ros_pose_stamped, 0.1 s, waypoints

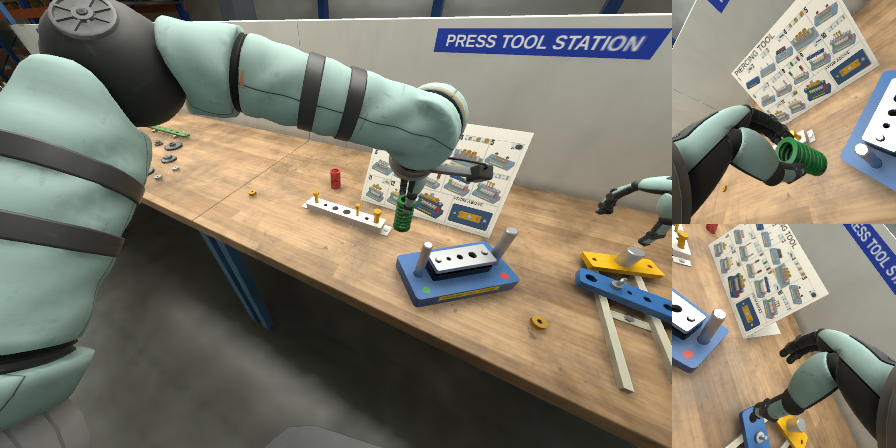R 557 -391 222, 1 0 -100, 97 26 0, 64, tips 13 1 104, 20 77 105, 5 78 105. L 519 -17 239, 0 0 -100, -100 -6 0, 29, tips 13 -18 104, 20 -59 105, 5 -60 105. Base. Camera 142 19 518, 71 20 -68, 24 -97 -3
right_pose: {position: {x: 0.5567, y: -0.3905, z: 0.2225}, orientation: {x: 0.610, y: 0.793, z: 0.001, w: 0.003}}
right_gripper: {position: 0.0644}
right_thumb: {thumb_x: 0.0129, thumb_y: 0.0006, thumb_z: 0.1044}
right_index: {index_x: 0.0197, index_y: 0.0774, index_z: 0.1052}
right_middle: {middle_x: 0.0051, middle_y: 0.0778, middle_z: 0.1051}
left_pose: {position: {x: 0.5187, y: -0.0166, z: 0.2394}, orientation: {x: 0.727, y: -0.686, z: 0.000, w: 0.001}}
left_gripper: {position: 0.0286}
left_thumb: {thumb_x: 0.0126, thumb_y: -0.0184, thumb_z: 0.1044}
left_index: {index_x: 0.0202, index_y: -0.0593, index_z: 0.1051}
left_middle: {middle_x: 0.0054, middle_y: -0.0598, middle_z: 0.1050}
base: {forward: 0.0000, left: 0.0000, turn_left: 0.000}

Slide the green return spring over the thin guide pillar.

right_pose: {position: {x: 0.5567, y: -0.3903, z: 0.2224}, orientation: {x: 0.608, y: 0.794, z: 0.002, w: 0.003}}
right_gripper: {position: 0.0646}
right_thumb: {thumb_x: 0.0129, thumb_y: -0.0002, thumb_z: 0.1044}
right_index: {index_x: 0.0196, index_y: 0.0773, index_z: 0.1052}
right_middle: {middle_x: 0.0051, middle_y: 0.0776, middle_z: 0.1051}
left_pose: {position: {x: 0.5114, y: -0.0699, z: 0.2244}, orientation: {x: 0.721, y: -0.693, z: 0.001, w: 0.000}}
left_gripper: {position: 0.0138}
left_thumb: {thumb_x: 0.0138, thumb_y: -0.0314, thumb_z: 0.1012}
left_index: {index_x: 0.0191, index_y: -0.0516, index_z: 0.1034}
left_middle: {middle_x: 0.0050, middle_y: -0.0546, middle_z: 0.1032}
base: {forward: 0.0000, left: -0.0002, turn_left: 0.000}
